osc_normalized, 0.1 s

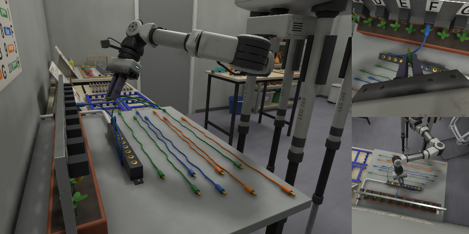R 822 -20 192, 49 22 -84, 41 -91 -1, 13. Base. Camera 950 687 370, -42 -84 -33, -90 44 3

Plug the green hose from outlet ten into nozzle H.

[0.020, -0.175, 0.000, -0.003, 0.000, -0.110, 1.00, 0.000, 0.000, 0.000]
